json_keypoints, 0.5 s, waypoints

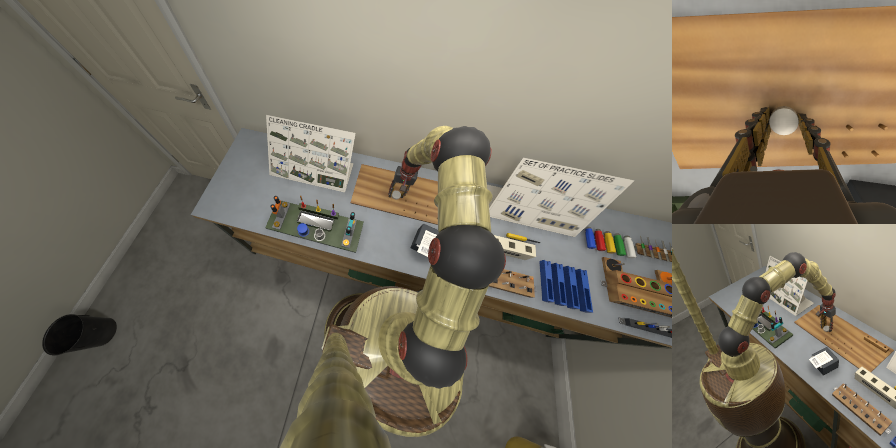R 686 97 32, 0 0 -100, 4 -100 0, 46. Base. Camera 37 211 1017, 37 12 -92, 31 -95 0
{"arm": {"points": [686.0, 96.2, 152.4, 684.2, 129.5, 32.6, 686.9, 64.1, 32.3]}, "base": [0.0, 0.0, 0.000]}

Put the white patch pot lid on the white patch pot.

{"arm": {"points": [669.0, 112.3, 219.3, 667.1, 141.6, 99.4, 669.5, 83.9, 99.2]}, "base": [-0.1, -0.1, 0.000]}
